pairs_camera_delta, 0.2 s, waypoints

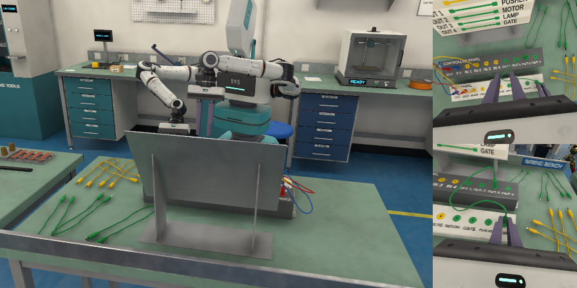R -199 69 1454, -12 90 -42, -99 -6 16, 12. L -47 -44 1285, -8 99 13, -99 -10 14, 27. Base. Camera 725, 3 -92 -39

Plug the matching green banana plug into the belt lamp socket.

R: position x=+0 y=+10 z=+4 rotation rx=-0.3 ry=+0.1 rz=+0.0 grip=-12 | L: rotation rx=-0.1 ry=+0.0 rz=-0.2 | base forward=-1 left=+0 turn_left=+0.0
